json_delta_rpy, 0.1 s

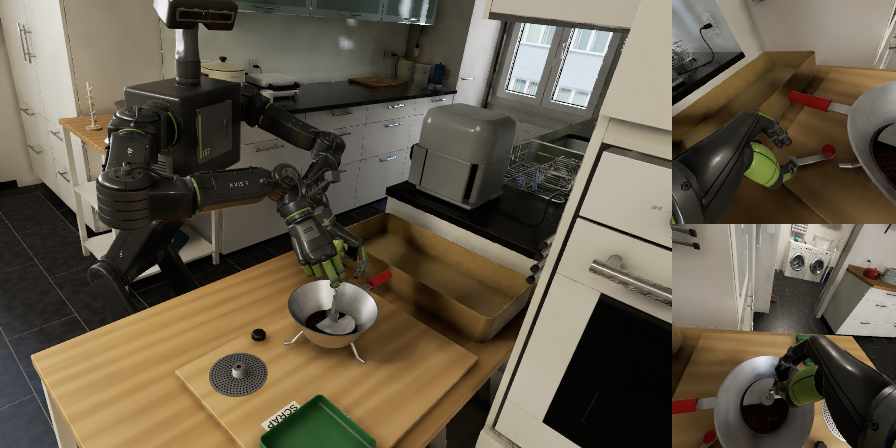R 555 -264 1009, 33 23 -92, 64 -77 4, 10, tips 16 35 124, 23 59 125, 6 61 125, -9 41 58, -21 40 53. L 535 -66 893, 20 -28 -94, -87 -50 -3, 27, tips 15 -27 124, 24 -66 124, 6 -71 125, -10 -41 63, -22 -40 57. Base. Camera 766 -1016 1527, -25 86 -45, 94 33 10

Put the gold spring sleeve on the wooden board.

{"right": {"position": {"x": -3.7, "y": -23.3, "z": -2.5}, "rotation": {"roll": -0.4, "pitch": 0.6, "yaw": 0.0}, "grip": 0.00, "middle": {"middle_x": -0.2, "middle_y": -1.1, "middle_z": 0.2}}, "left": {"position": {"x": 0.1, "y": -0.5, "z": 18.6}, "rotation": {"roll": 0.1, "pitch": 0.1, "yaw": -1.9}, "grip": 0.48}}
